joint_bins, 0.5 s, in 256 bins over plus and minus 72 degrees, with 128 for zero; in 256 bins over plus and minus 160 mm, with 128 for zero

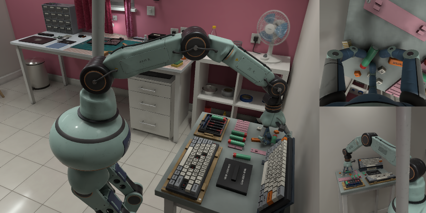R joints 2 57 59 -6 49 -149, 676 -38 4, 14 -8 -99, -86 48 -16, 32, tips 0 -24 132, 21 12 133, -21 12 133. Torso joints 286. Base. Camera 224 -928 675, -1 87 -50, 100 2 0

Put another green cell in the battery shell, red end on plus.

128 128 128 128 128 128 37 128 132 129 124 126 128 132 126 128 128 128 128 128
